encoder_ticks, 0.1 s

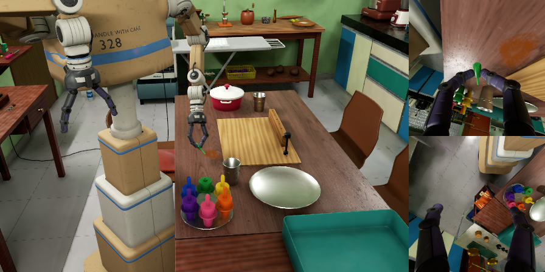R joints 116 43 -101 128 -84 19 84, 309 -268 463, 0 0 -100, 0 100 0, 126, tips 0 -74 146, 0 74 147. L joints -38 47 -36 97 3 -11 -44, 108 291 75, 39 -33 -86, 23 94 -26, 9, tips 0 14 146, 0 -11 146. Torso joints 717. Base. Camera 1178 -628 882, -65 59 -48, 68 74 -2
3369,2537,894,3504,1098,2264,3006,126,0,-74,146,0,74,147,1618,2579,1638,3157,2079,1925,1548,9,0,14,146,0,-11,146,717,0,0,2048

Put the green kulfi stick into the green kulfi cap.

3369,2537,893,3504,1098,2264,3006,126,0,-74,146,0,74,147,1637,2586,1671,3178,2001,1925,1708,0,0,9,144,0,-4,144,717,0,0,2048
